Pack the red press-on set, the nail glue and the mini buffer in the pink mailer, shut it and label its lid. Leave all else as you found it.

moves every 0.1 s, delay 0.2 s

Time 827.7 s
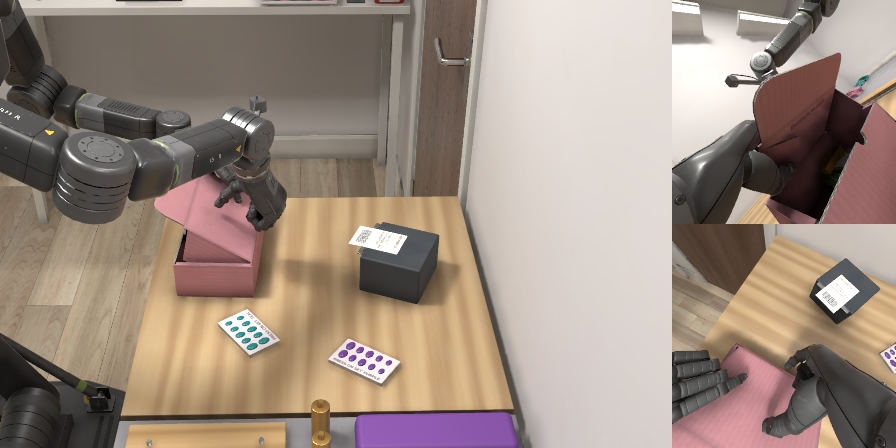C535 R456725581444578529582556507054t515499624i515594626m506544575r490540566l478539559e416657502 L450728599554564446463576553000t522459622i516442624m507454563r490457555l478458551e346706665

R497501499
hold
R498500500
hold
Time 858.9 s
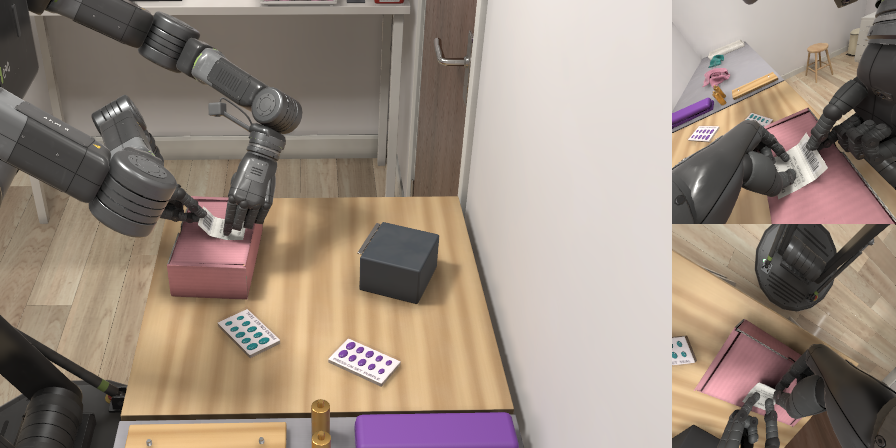C535 R435727583586550497451585517000t515537624i517549625m506545562r490543556l478542551e425669511 L449731582466594504508498600004t515467625i515440625m506456574r490460566l479461559e416676657

Rt500498499i499505500
Rt500493500i497518501m500499504r500498503l501498502
Rt500492500i497522500m500498507r500497504l500499503 Lt499502500
Rt500496500i497525498m500499508r500498506l501498505 Li498494501
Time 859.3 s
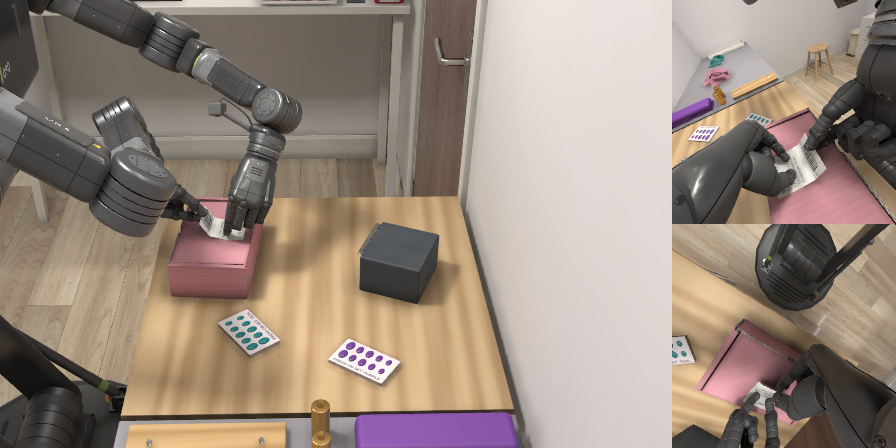C535 R435727583586550497451586517000t515533624i517548625m506545563r490543556l478542551e425669511 L449731582466594504508498600004t515467624i515440625m506456574r490460566l479461559e416676658

Rt500501500i498518498m500500506l500499504
Ri498511499m500500505
Ri498504500r500500502l500500502
Ri499500501r500500502
